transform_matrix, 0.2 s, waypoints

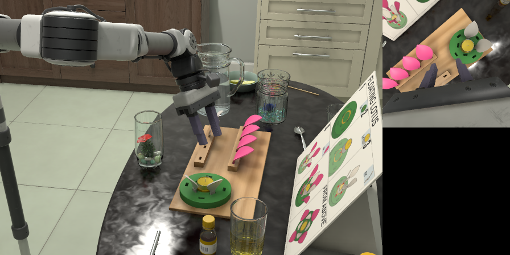R 707 262 114, 40 -9 -91, -20 -98 1, 46. Camera 1177 -743 742, -40 78 -48, 89 46 0
matrix: 0.895 -0.197 0.401 0.707 -0.176 -0.980 -0.089 0.262 0.411 0.009 -0.912 0.114; gripper: 0.046

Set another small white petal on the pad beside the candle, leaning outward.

matrix: 0.917 -0.023 0.399 0.673 -0.019 -1.000 -0.016 0.315 0.399 0.007 -0.917 0.117
